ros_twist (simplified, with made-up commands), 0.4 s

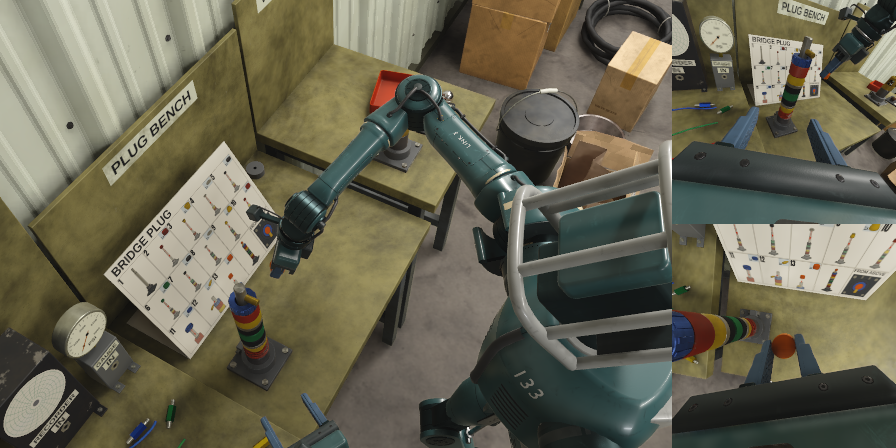R 492 -312 248, 33 -6 -94, -15 -99 1, 30. L 463 7 277, 48 -82 -31, -86 -50 0, 68. Base. Camera 374 340 1299, 0 -58 -81, -100 2 -1

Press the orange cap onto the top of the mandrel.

right_twist: {linear: {x: 0.034, y: 0.124, z: 0.187}, angular: {x: -0.01, y: 0.00, z: 0.67}}
right_gripper: {position: 0.024}
left_twist: {linear: {x: 0.000, y: 0.000, z: 0.000}, angular: {x: 0.00, y: 0.00, z: 0.00}}
left_gripper: {position: 0.068}
cmd_vel: {linear: {x: 0.000, y: 0.000}, angular: {z: 0.000}}
